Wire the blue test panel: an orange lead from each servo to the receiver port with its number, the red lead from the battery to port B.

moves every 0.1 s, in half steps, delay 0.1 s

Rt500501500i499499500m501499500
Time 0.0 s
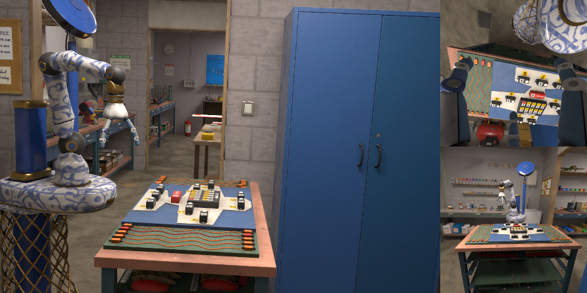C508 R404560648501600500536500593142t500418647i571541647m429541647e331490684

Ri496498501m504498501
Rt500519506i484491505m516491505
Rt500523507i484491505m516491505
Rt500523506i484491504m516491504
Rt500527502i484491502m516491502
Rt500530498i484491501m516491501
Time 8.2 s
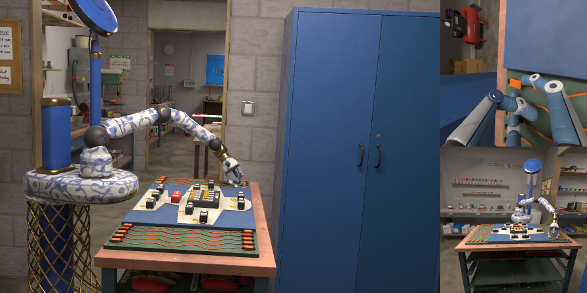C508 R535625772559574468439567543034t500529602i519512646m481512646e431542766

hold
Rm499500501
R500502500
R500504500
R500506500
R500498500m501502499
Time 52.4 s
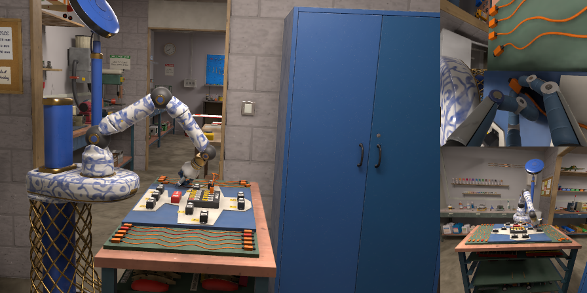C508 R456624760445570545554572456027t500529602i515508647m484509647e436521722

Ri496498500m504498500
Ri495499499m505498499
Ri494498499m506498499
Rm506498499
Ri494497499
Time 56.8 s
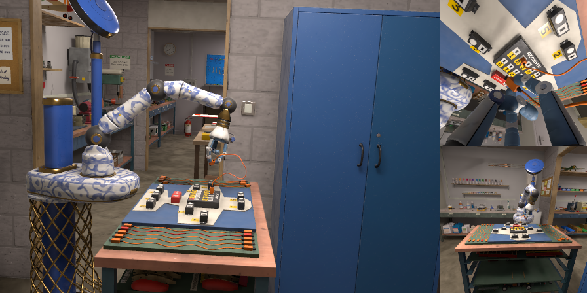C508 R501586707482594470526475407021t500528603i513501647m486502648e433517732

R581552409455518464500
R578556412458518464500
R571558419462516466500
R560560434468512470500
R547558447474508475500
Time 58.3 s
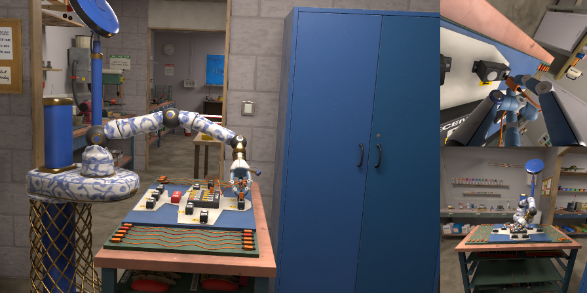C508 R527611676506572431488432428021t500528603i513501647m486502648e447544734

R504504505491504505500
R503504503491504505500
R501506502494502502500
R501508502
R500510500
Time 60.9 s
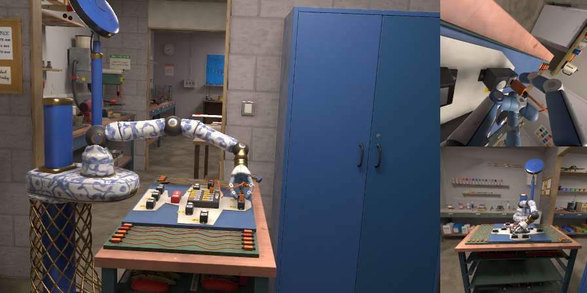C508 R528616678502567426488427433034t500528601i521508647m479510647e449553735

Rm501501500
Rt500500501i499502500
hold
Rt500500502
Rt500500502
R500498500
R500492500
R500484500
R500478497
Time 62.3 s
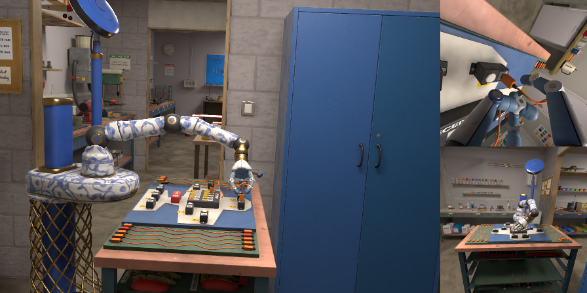C508 R528610676502567426488427433033t500528603i519511647m480511647e449550734

hold
hold
Ri493496501m508496500
Ri486492493m514492493
Ri486492493m514492493
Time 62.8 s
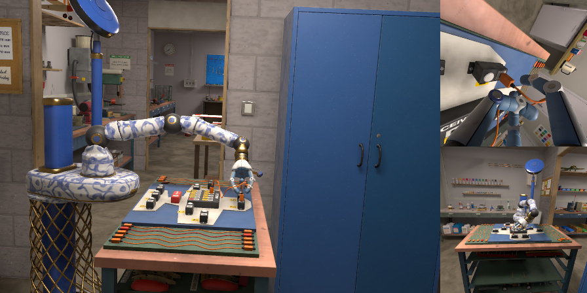C508 R528610676502567426488427433029t500528603i517510647m483510647e449550734

Ri486492492m514492492
Ri487493491m513493491
Ri487494491m513494491
Ri487496491
Rt500500498m513497492
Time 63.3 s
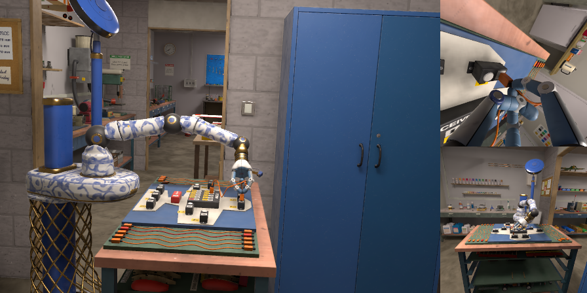C508 R528609676502567426488427433013t500528603i507501641m492502641e448550734

Rt500500497i488498493
hold
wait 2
R499504498
R497508497
R497512500
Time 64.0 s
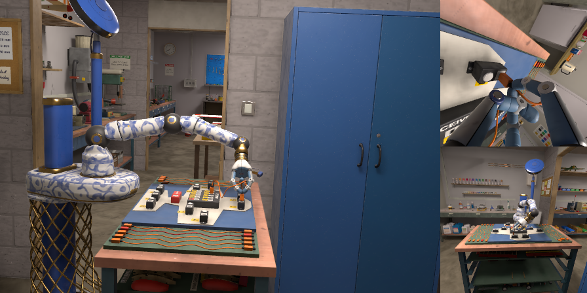C508 R528609676502567426488427433013t500528600i507501640m493502640e448550734

R498516501t500500503
Rt500500502
R500514500t500500499i488495493
hold
hold
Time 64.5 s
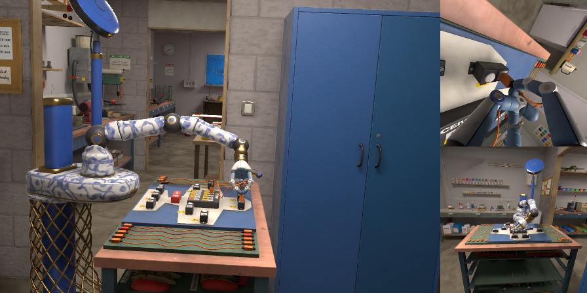C508 R528611676502567426488426433014t500528601i508503641m493504641e448550735

hold
Ri504503500m495503500
Rt500500501i506504499m494504499
Ri506503499m494503499
Rt500500502i507503499m493502499
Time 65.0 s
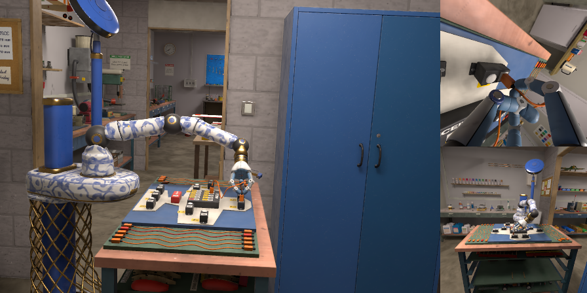C508 R528612676502567426488427433020t500528600i511506640m490507640e448550735

Rt500500502i510505502m490504502
Ri507505505m492505505
Rt500500499i502502504m497502504
Rt500499498m501500503
Ri499500503m501500503
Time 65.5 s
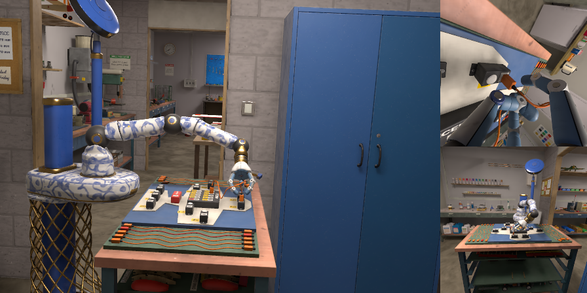C508 R528612676502567426488427433032t500528601i520511644m481511644e449551735

hold
Rm499501502
hold
R500498500t500501501
R500496503
R499490506t500501502
R499482511
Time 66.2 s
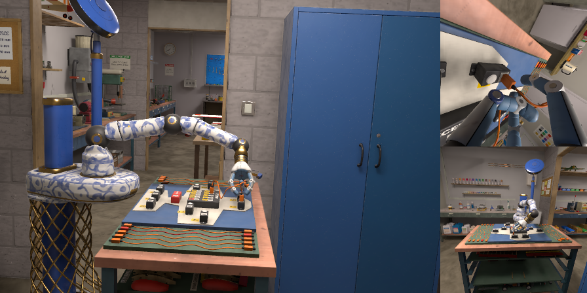C508 R528611676502567426488427433033t500528601i520511647m480512647e448550735

R499470514
R499454518502500499500
R499442524503502497500
R500438536511502494500
R499440547517502489500
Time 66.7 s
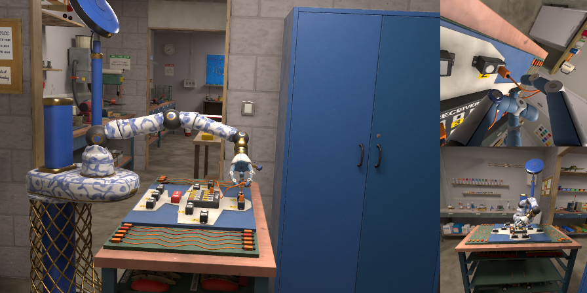C508 R528602681503568427487428432034t500528602i520511647m480512647e447545737

R501450561526504481500
R501466574535508477500
R502486588543510473500
R502504601549512471500
R502516611556514470500
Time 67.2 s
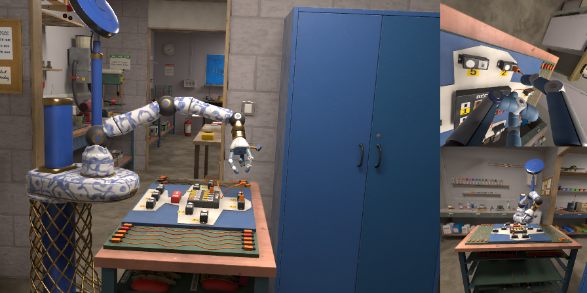C508 R529592698513583446473451417034t500528602i520511647m480512647e440529739

R505522614559514471500
R505526614558514473500
R503528618560514475500
R503528616561514477500
R504530613562516478500
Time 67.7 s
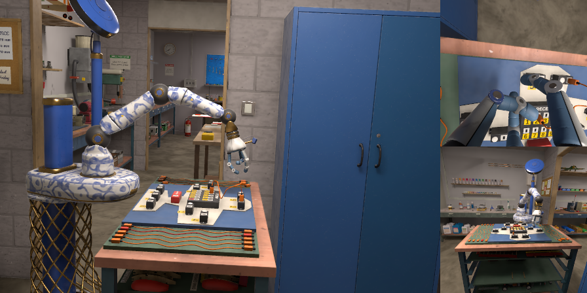C508 R531599734535594494455511412034t500528602i520511647m480512647e431515738

R503532616563514480500
R505534614562512481500
R506538606560510485500
R505544596555510489500
R507544579546508491500
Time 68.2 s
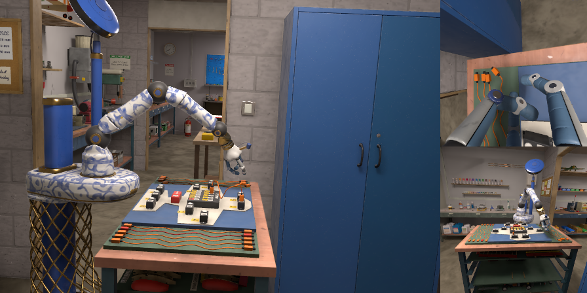C508 R533608764551578536451561437033t500528602i520511647m480512647e434518726

R508544563536506491500
R508538542525502493500
R509534527517502496500
R506526513
R504518505
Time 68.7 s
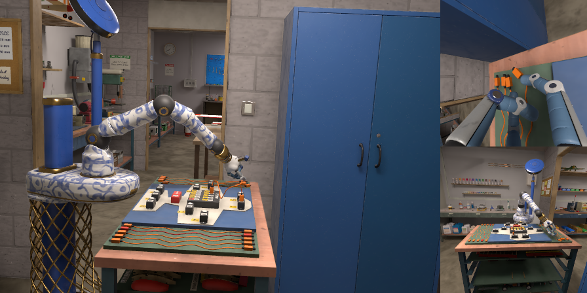C508 R534617778556565551452576455034t500528602i520511647m480512647e441530713

R503510500
R500504500
hold
hold
R510510510
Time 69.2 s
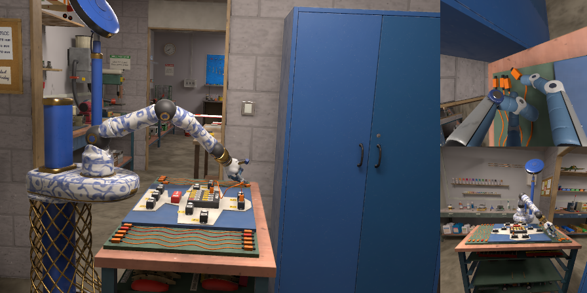C508 R535620778556564552453577457034t500528602i520511647m480512647e442533712

R522520521
R529528526
R527528524
R521520519
R512512511
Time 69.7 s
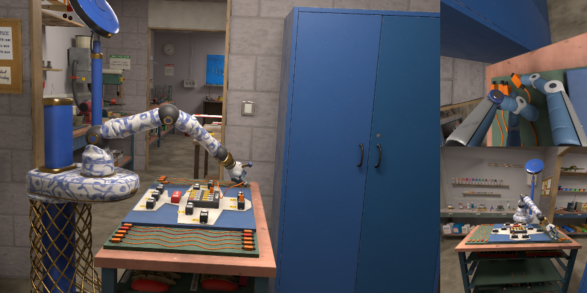C508 R540625783556564552452576456033t500528602i520511647m480512647e446539719

R505506503
hold
hold
hold
hold
R500502500
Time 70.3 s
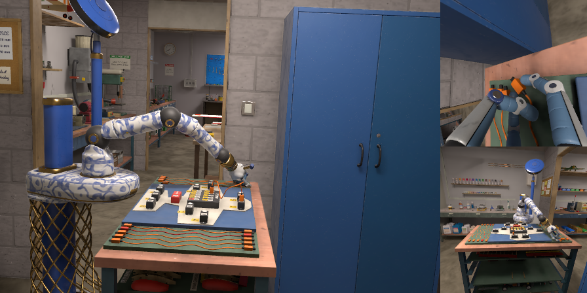C508 R542627784556564552453577457033t500528602i520511647m480512647e447542721

R500504500
R500506500
R500506500
R498508501i501502500
R500500500i501503501
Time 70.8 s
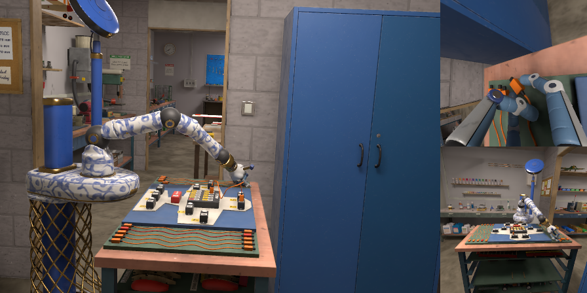C508 R542628784556564552453577457032t500528602i519509646m480510646e447542721

Ri501505501m500502501
Ri501507502m500504501
Ri502507502m500502501
Ri502508502
hold
Ri499504502m502499500
Ri493498501m506496501
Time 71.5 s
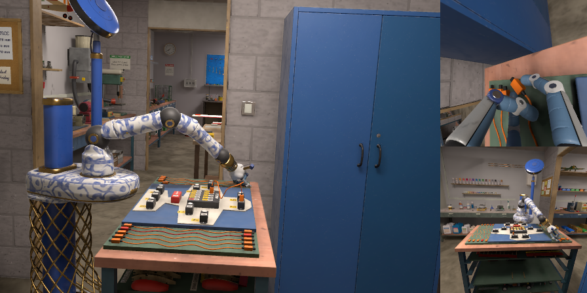C508 R542627785556564552453577456034t500528602i519512647m481512647e447542721

hold
R498502501500498500500
Ri496500500
Ri496500500
hold
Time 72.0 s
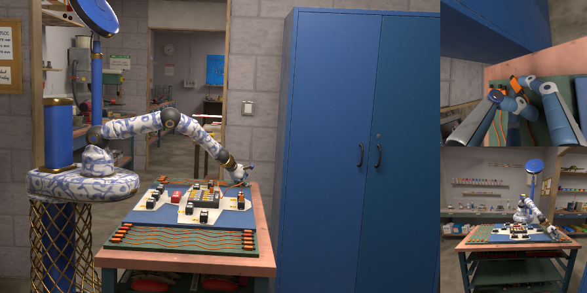C508 R542627784556564552453577456026t500528602i515509648m484509649e447542720

Ri496500500m503500499
Ri495500500
hold
Ri495500500m504499499
hold
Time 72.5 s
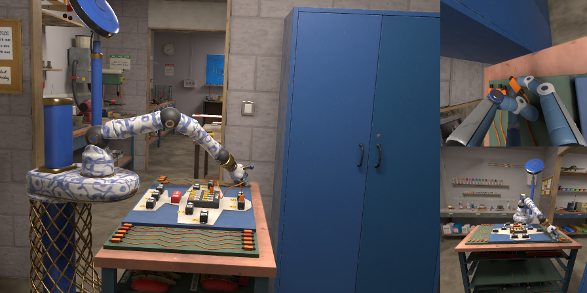C508 R542627784556564552453577456026t500528602i513508650m484509649e447542720

hold
Ri500500498m502500497
Ri490494494m514493494
hold
R500500500i490496495m512495496
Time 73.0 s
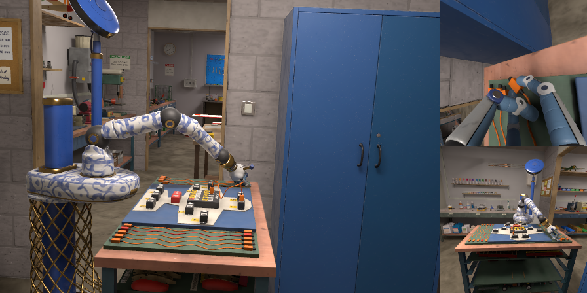C508 R542628784556564552453577456024t500528602i513505649m485507648e447542720

Ri489499496m510499497
Ri489500496m509500497
hold
hold
hold
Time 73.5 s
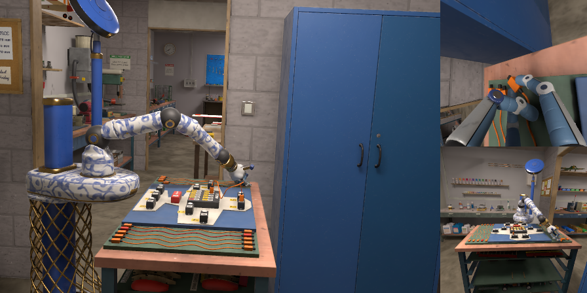C508 R542628784556564552453577456023t500528602i514504648m486505648e447542720

hold
Ri492499497m509498497
Ri485495493m515494492
hold
hold
Ri485498493m514498493
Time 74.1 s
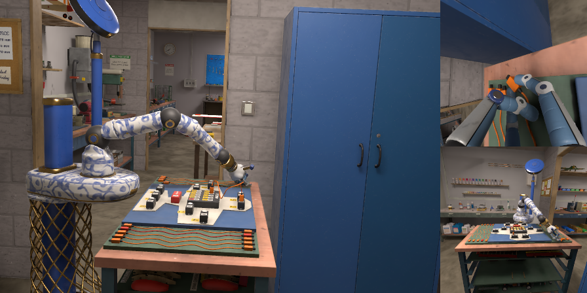C508 R542628784556564552453577456022t500528602i514502648m486503647e447542720

Rm514499494
hold
hold
hold
R500496500
R500490500
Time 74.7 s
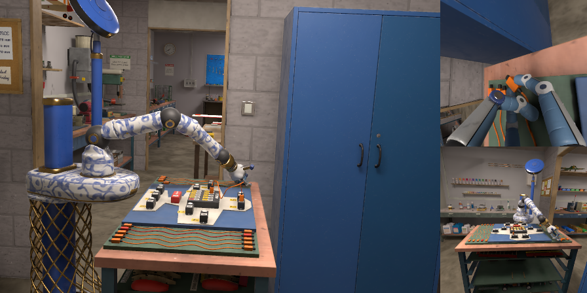C508 R542628784556564552453577456022t500528602i513501648m486503647e447542720

R499476498497500500500
R493464495493500501500
R483452488484498503500
R472442479475494504500
R457434466464492506500
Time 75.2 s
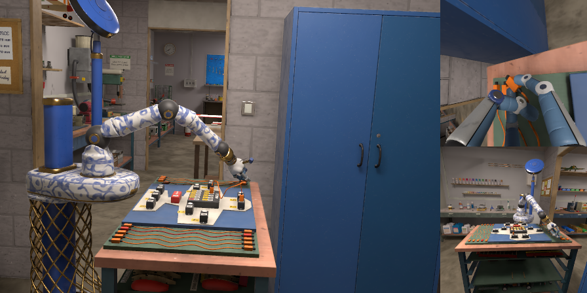C508 R539618782554570547453571447022t500528602i513501648m486503647e441529728

R444432453455490508500
R432434442445486511500
R423438434437484515500
R418440427435482519500
R414444425437482520500
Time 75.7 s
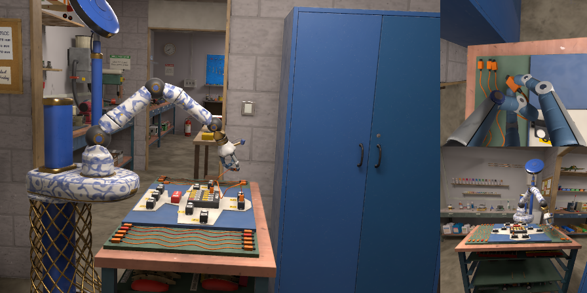C508 R522603768544588519457539419022t500528602i513501648m486503647e426511745

R413446424436482523500
R414450425436480526500
R414456425437480527500
R415464427439480529500
R418484430441480532500
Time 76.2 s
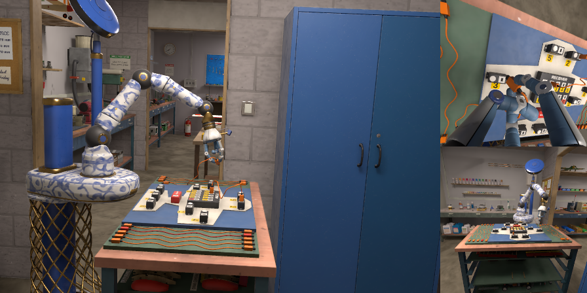C508 R499590748525593474471482406022t500528602i513501648m486503647e410502755

R424506435444482535500
R436532446450486533500
R450550458459488528500
R465564469469492522500
R476570480478494518500
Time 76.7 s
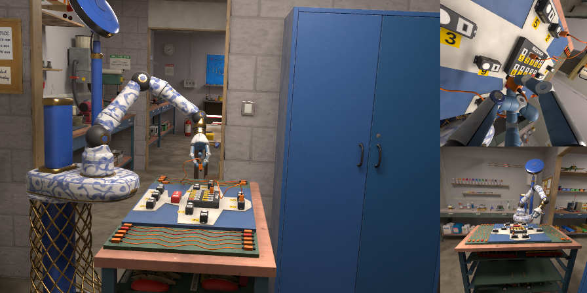C508 R482596733508579439494440420022t500528602i513501648m486503647e407504763

R488562492486496511500
R495548497
R499532498
R499520498500500500500
hold
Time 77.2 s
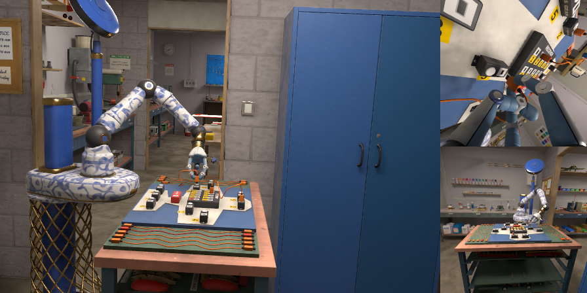C508 R479609731504574433500433426022t500528602i513501648m486503647e413513770

R500502500
hold
hold
R500504503499504498500
R501506504496508498500
R501508504494510499500
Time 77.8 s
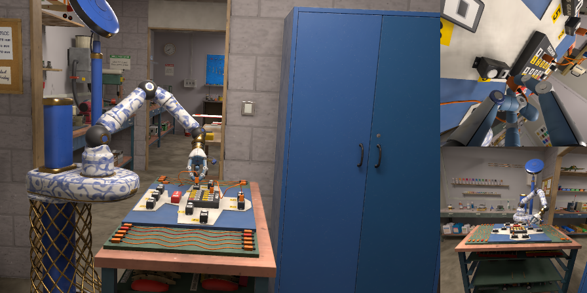C508 R479611731502573432497432427022t500528602i513501648m486503647e414515771

R501508504496510498500
R500510503496506498500
R500510500
R500512500500500500500
R500514500
